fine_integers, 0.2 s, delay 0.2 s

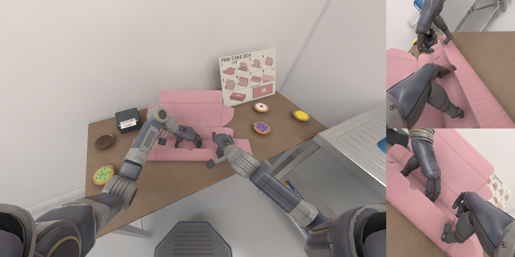R 473 -110 52, 31 8 -95, 92 23 32, 26, tips 17 18 106, 16 76 107, 6 43 74, -10 40 66, -21 39 60. L 503 26 15, 2 -2 -100, 3 100 -2, 96, tips 14 11 123, 21 -106 124, 3 -109 125, -13 -106 122, -28 -104 103. Base. Head 0 50. Camera 106 -2 630, 64 0 -77, 0 -100 0
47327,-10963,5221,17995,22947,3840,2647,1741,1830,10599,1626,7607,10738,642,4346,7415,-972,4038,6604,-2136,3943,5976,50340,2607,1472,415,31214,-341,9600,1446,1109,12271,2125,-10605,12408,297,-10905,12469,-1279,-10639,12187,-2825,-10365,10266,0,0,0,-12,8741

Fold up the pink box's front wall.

50037,-10979,2975,17929,22839,4027,2495,1699,1869,10458,1620,7556,10773,644,4348,7426,-976,4050,6605,-2116,3945,5980,49999,2928,128,401,31407,37,8803,1746,809,12271,2155,-10626,12369,503,-9585,12775,-1275,-10657,12182,-2843,-10459,10244,2,-2,2,15,8739
